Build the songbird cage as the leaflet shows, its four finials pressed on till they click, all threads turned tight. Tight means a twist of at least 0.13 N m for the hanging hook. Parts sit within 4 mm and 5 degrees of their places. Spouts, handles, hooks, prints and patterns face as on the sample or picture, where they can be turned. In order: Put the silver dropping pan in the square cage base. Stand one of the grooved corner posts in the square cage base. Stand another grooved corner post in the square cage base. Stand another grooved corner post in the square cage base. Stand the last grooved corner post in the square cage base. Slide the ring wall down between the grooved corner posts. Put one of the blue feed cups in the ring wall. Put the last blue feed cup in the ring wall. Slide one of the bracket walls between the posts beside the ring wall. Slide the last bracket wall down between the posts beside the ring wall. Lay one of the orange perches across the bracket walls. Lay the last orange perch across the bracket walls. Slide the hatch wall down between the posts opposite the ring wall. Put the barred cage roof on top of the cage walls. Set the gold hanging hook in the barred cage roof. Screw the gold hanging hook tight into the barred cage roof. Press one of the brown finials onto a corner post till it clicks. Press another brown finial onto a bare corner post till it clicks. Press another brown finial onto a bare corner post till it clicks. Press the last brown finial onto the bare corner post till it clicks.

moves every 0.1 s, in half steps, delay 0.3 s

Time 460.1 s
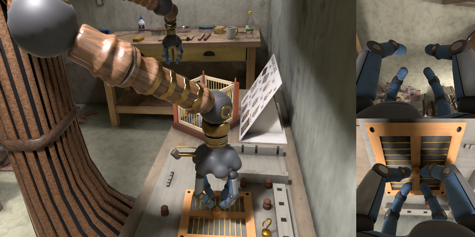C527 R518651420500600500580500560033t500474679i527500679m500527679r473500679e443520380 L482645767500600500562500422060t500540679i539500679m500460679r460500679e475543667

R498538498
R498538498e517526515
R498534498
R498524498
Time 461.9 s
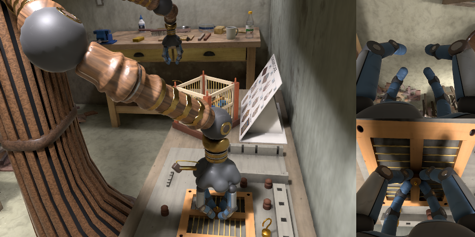C527 R518662420500600500580500560017t500480678i518507677m504518677r483493676e444527383 L482645767500600500562500422060t500540679i539500679m500460679r460500679e475544667

Rt500513493i482492489m497483490r516508490
R498494498t500512494i483492490m497484491r515508491
R498474498
R498450500t500512493r516508491
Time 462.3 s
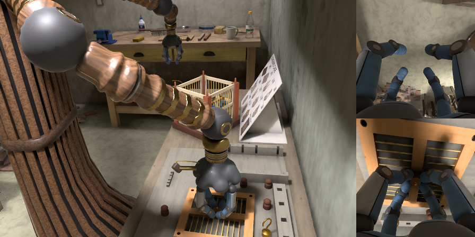C527 R518662420500600500580500560017t500481678i518508677m503517677r484493676e444527383 L482645767500600500562500422060t500540679i539500679m500460679r460500679e475544667

R499424504e502452489
R499410516500502500500t500514492i480491488m497481489r519508489e502442489
R500414543500506500500t500516491i477491486m497478487r521508487e512450498
R501428571500510502500t500518489i475491484m497476485r524508485e529466511
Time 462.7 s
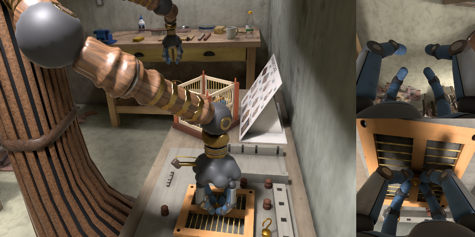C527 R518652421500600500580500560017t500481678i518508677m503517677r483493676e443521380 L482645767500600500562500422060t500540679i539500679m500460679r460500679e475544667

R501442589500510502500e540474519
R502446595500512500500e543484524
R500450596500512500500e544488526
R501448593502512500500e549486532
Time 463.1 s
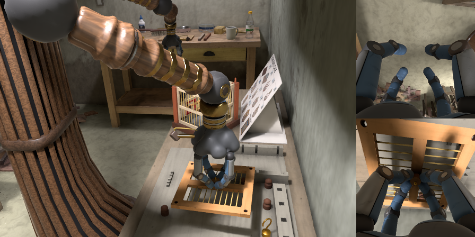C527 R519638432500600500583500556017t500481678i518508677m503517677r484493676e447511381 L481645767500600500562500422060t500540679i539500679m500460679r460500679e475544667

R499450594502512502500e551488535
R499448594502512500500e549486535
R499450594500512500500e550488537
R501448593500512500500e553488543
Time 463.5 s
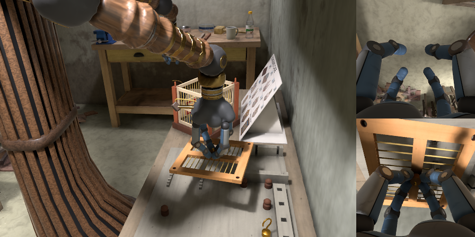C527 R519627453500600499588500548017t500481678i518508677m503517677r484493676e456507387 L482645767500600500562500422060t500540679i539500679m500460679r460500679e475543667

R502448595502512500500e554492549
R499450594502512500500e552490549
R499452594502512500500e553490553
R500454596500514500500e557496563
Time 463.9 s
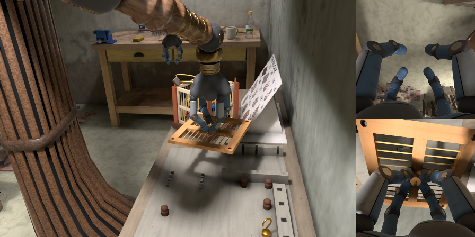C527 R520616474500600499592500540017t500481678i518508677m503517677r484493676e467504396 L482645767500600500562500422060t500540679i539500679m500460679r460500679e475543667

R500460600500514502500i475490484m498476485r523509485e558498569
R501472602500512502500e556504573
R501484604502512500500e556508581
R499494604502514498500e552514584
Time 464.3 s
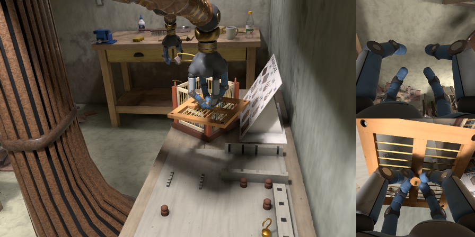C527 R520605498500600499596500529017t500481678i518508677m503517677r484493676e479502408 L482645767500600500562500422060t500540679i539500679m500460679r460500679e475543667

R500496606502514498500e549514586
R500494606502514500500e546514593
R499496604500514500500e543514598
R500496606500514500500e537516597
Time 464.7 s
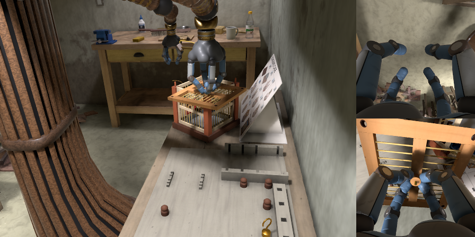C527 R521603519500600499598500520017t500481678i518508677m504517677r484493676e490504426 L482645767500600500562500422060t500540679i539500679m500460679r460500679e476544667

R502494606502514500500e530518596
R501494604502514498500e527512599
R498496598502512498500e520514594
R498496588502512498500e515512589
